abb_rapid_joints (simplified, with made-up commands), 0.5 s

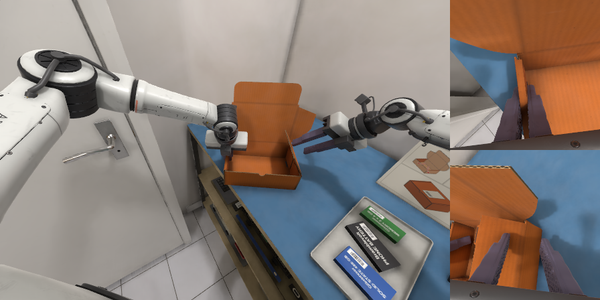R joints 93 36 -101 69 -59 48 18, 652 -117 954, 31 58 -76, 15 -81 -56, 50. L joints 102 23 -120 88 -103 59 82, 601 142 880, 40 7 -91, 19 -98 0, 9. Torso joints 357. Base. Camera 150 23 1333, 72 21 -67, 28 -96 0
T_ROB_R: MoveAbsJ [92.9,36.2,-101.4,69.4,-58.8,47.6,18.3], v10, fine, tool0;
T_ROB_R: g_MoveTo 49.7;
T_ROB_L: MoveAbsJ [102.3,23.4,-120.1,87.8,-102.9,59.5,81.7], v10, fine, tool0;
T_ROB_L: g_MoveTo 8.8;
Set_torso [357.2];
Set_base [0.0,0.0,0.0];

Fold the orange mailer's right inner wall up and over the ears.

T_ROB_R: MoveAbsJ [98.4,29.2,-113.0,75.5,-70.1,39.1,34.3], v100, fine, tool0;
T_ROB_R: g_MoveTo 50.0;
T_ROB_L: MoveAbsJ [101.9,22.9,-119.9,86.9,-102.3,59.5,80.9], v10, fine, tool0;
T_ROB_L: g_MoveTo 0.0;
